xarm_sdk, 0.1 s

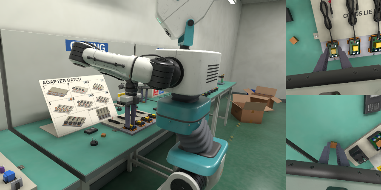R 596 -466 818, 8 -11 -99, 79 62 0, 21. L 321 52 840, 0 0 -100, 0 -100 0, 34. Base. Camera -267 782 1227, 56 -80 -23, -81 -58 5
right.set_servo_cartesian([595.5, -466.3, 818.3, -179.8, 7.8, 128.0])
right.set_gripper_position(141)
left.set_servo_cartesian([321.0, 51.7, 839.7, 179.7, -0.1, 0.3])
left.set_gripper_position(224)
base.move(0.0, 0.0, 0.0)

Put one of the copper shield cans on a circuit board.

right.set_servo_cartesian([595.9, -466.4, 818.6, -179.9, 7.9, 128.0])
right.set_gripper_position(95)
left.set_servo_cartesian([321.1, 51.6, 839.4, 179.6, -0.3, 0.2])
left.set_gripper_position(277)
